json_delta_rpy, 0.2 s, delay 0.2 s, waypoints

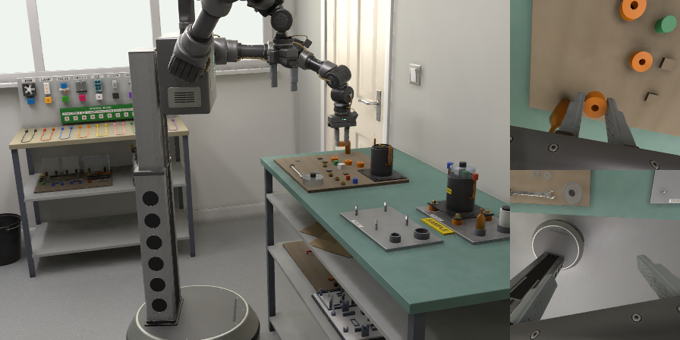R 390 -301 392, 0 0 -100, 50 -87 0, 110. L 651 192 72, 0 0 -100, -97 -25 0, 28. Base. Camera 312 -2241 666, -1 96 -28, 100 0 -3

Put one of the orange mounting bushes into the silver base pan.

{"right": {"position": {"x": 0.0, "y": 0.7, "z": 0.0}, "rotation": {"roll": -0.1, "pitch": 0.1, "yaw": -0.4}}, "left": {"position": {"x": -17.7, "y": 58.5, "z": 71.3}, "rotation": {"roll": -0.1, "pitch": 0.2, "yaw": 9.7}, "grip": 0.23}, "base": {"forward": -0.5, "left": 0.0, "turn_left": 0.0}}
